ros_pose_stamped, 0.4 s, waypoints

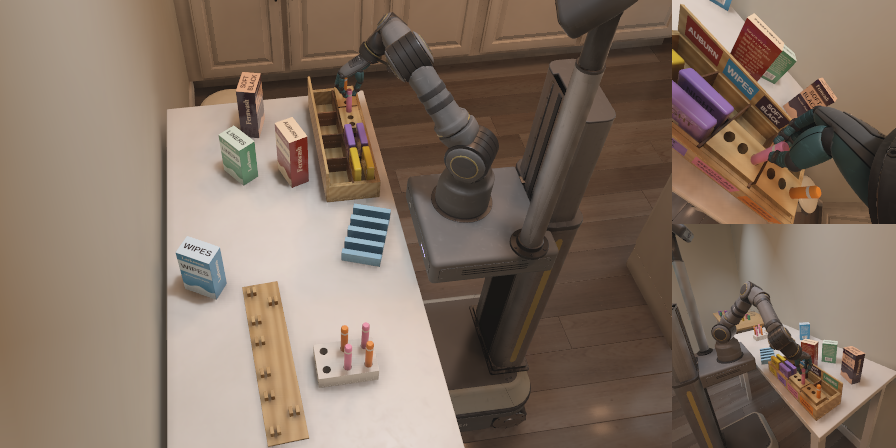R 278 -395 137, 1 1 -100, 100 1 1, 9, tips 13 29 105, 18 51 105, 4 50 105. Base. Camera 534 1112 1373, -9 -64 -76, -99 14 1
pose: {position: {x: 0.2782, y: -0.3950, z: 0.1366}, orientation: {x: 0.703, y: 0.711, z: 0.009, w: 0.001}}
gripper: {position: 0.0092}
thumb: {thumb_x: 0.0131, thumb_y: 0.0287, thumb_z: 0.1047}
index: {index_x: 0.0181, index_y: 0.0506, index_z: 0.1052}
middle: {middle_x: 0.0039, middle_y: 0.0504, middle_z: 0.1054}
base: {forward: 0.0000, left: 0.0000, turn_left: 0.000}

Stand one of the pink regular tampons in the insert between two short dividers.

pose: {position: {x: 0.2782, y: -0.3950, z: 0.1246}, orientation: {x: 0.702, y: 0.712, z: 0.010, w: 0.002}}
gripper: {position: 0.0000}
thumb: {thumb_x: 0.0136, thumb_y: 0.0365, thumb_z: 0.1026}
index: {index_x: 0.0174, index_y: 0.0474, index_z: 0.1041}
middle: {middle_x: 0.0037, middle_y: 0.0461, middle_z: 0.1041}
base: {forward: 0.0001, left: -0.0001, turn_left: 0.000}
